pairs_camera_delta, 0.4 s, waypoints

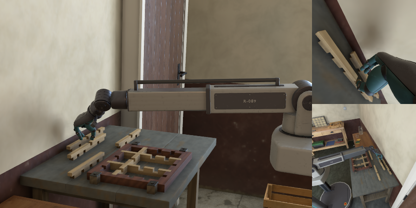R -292 137 1882, 11 77 63, -95 -10 29, 31, tips 15 25 122, 24 70 124, 7 70 123, -8 31 78, -18 32 70. Base. Camera 614, 3 -98 -22

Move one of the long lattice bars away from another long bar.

position x=+0 y=+12 z=+4 rotation rx=+0.4 ry=+0.1 rz=-0.1 grip=-1 thumb thumb_x=+0 thumb_y=+0 thumb_z=+0 middle middle_x=+0 middle_y=-1 middle_z=+0 ring ring_x=+0 ring_y=+0 ring_z=-1 little little_x=+0 little_y=+0 little_z=+0
